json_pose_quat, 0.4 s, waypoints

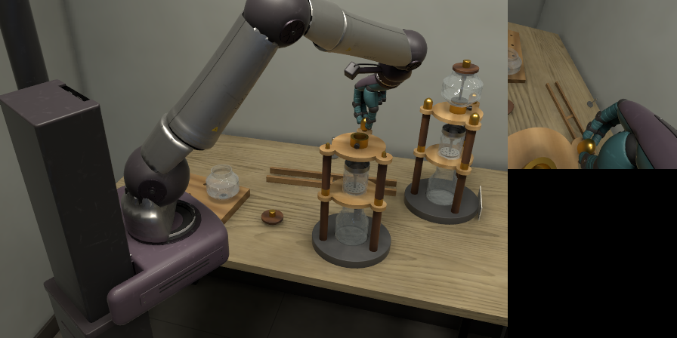R 589 -64 308, 2 1 -100, 45 89 2, 15, tips 16 29 124, 23 60 125, 6 59 126, -10 43 56, -22 42 51. Base. Camera -327 -701 848, 56 64 -52, 74 -68 -3
{"arm": {"position": [0.589, -0.064, 0.308], "rotation": [0.010, 0.232, 0.973, 0.008], "gripper": 0.015, "thumb": [0.016, 0.029, 0.124], "index": [0.023, 0.060, 0.125], "middle": [0.006, 0.059, 0.126], "ring": [-0.010, 0.043, 0.056], "little": [-0.022, 0.042, 0.051]}, "base": [0.000, 0.000, 0.000]}

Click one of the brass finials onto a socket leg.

{"arm": {"position": [0.589, -0.065, 0.303], "gripper": 0.000, "thumb": [0.016, 0.039, 0.122], "index": [0.023, 0.055, 0.124], "middle": [0.006, 0.054, 0.124], "ring": [-0.010, 0.043, 0.055], "little": [-0.021, 0.041, 0.052]}}
